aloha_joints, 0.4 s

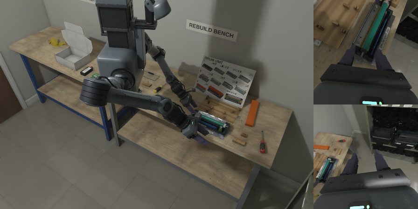R joints 3 128 -12 137 -23 -19 -42, 482 -379 423, 76 1 -64, 1 -100 0, 49. L joints 12 50 -60 121 3 -59 -117, 426 168 90, 64 -10 -76, -14 -99 2, 60. Torso joints 578. Base. Camera 402 -1153 1316, -14 73 -67, 99 17 -2
[0.216, 0.878, -1.050, 2.107, 0.060, -1.038, -2.041, 0.64, 0.048, 2.230, -0.205, 2.393, -0.406, -0.325, -0.733, 0.52, 0.578, 0.000, 0.000, 0.000]

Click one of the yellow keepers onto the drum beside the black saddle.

[0.219, 0.945, -1.378, 2.225, 0.685, -1.203, -2.256, 0.64, 0.047, 2.231, -0.204, 2.393, -0.406, -0.326, -0.732, 0.52, 0.578, 0.000, 0.000, 0.000]
